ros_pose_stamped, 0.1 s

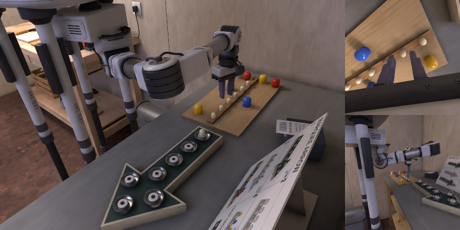R 600 170 112, 0 0 -100, -53 -85 1, 30. Base. Camera 831 -654 597, -42 72 -56, 89 46 -7
pose: {position: {x: 0.6004, y: 0.1702, z: 0.1121}, orientation: {x: 0.962, y: -0.274, z: -0.001, w: 0.003}}
gripper: {position: 0.0298}
base: {forward: 0.0000, left: 0.0000, turn_left: 0.000}

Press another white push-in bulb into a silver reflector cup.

pose: {position: {x: 0.6050, y: 0.2274, z: 0.1121}, orientation: {x: 0.962, y: -0.274, z: 0.000, w: 0.000}}
